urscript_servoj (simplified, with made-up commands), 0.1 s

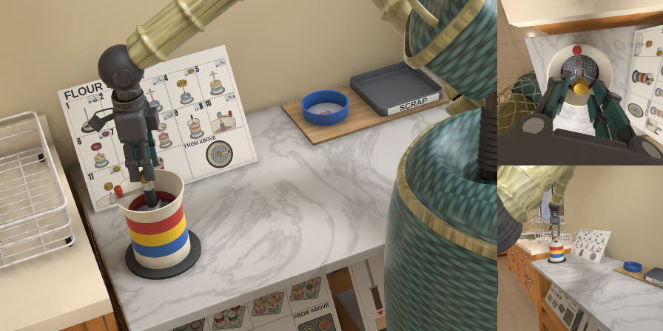R joints 134 12 38 92 -41 -60 12, 781 -26 242, 1 0 -100, 55 -84 1, 40. Torso joints 629. Camera -258 927 1208, 51 -63 -58, -82 -56 -11
servoj([2.3366, 0.2176, 0.6655, 1.6128, -0.7161, -1.0433, 0.2103])
rq_move(164)
set_torso([0.629])

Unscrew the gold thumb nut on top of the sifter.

servoj([2.3859, 0.1509, 0.5703, 1.6162, -0.5981, -0.9859, 0.5928])
set_torso([0.628])
